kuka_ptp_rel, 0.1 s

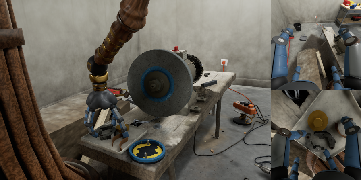R joints -82 -34 27 83 18 -54 -104, 280 -246 24, 1 0 -100, -89 46 -1, 95, tips 0 -58 178, 116 0 177, -1 56 179, -116 0 177. L joints 80 31 -74 134 57 -75 129, 642 195 725, 66 -56 -50, -13 -74 66, 195, tips 0 110 179, 110 0 179, 0 -110 179, -110 0 179. Torso joints 416. Base. Camera -519 -509 451, 94 14 -30, 13 -99 -6

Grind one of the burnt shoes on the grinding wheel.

R: GRIP(106.3)
R: SET_index({index_x 5.5, index_y 0.0, index_z -3.2})
R: SET_ring({ring_x -7.0, ring_y 0.0, ring_z -4.7})
